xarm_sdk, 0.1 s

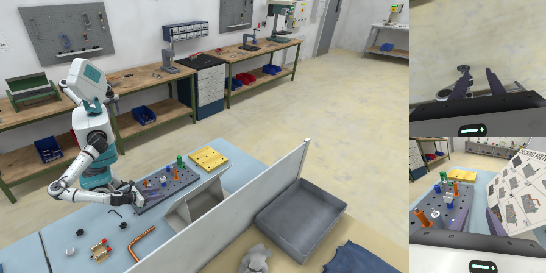R 307 -539 120, 87 22 -44, 24 -97 0, 51. L 201 470 183, 0 0 -100, 98 17 0, 50. Base. Camera 156 -1510 1147, 35 75 -56, 90 -43 -2
right.set_servo_cartesian([306.9, -538.6, 120.4, -179.9, -64.1, 13.8])
right.set_gripper_position(337)
left.set_servo_cartesian([201.3, 469.6, 182.8, 179.9, 0.1, 99.9])
left.set_gripper_position(332)
base.move(0.0, 0.0, 0.0)

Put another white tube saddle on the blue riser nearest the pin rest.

right.set_servo_cartesian([279.8, -595.1, 116.6, -179.9, -64.9, 8.2])
left.set_servo_cartesian([201.4, 469.7, 183.0, 179.9, 0.1, 100.0])
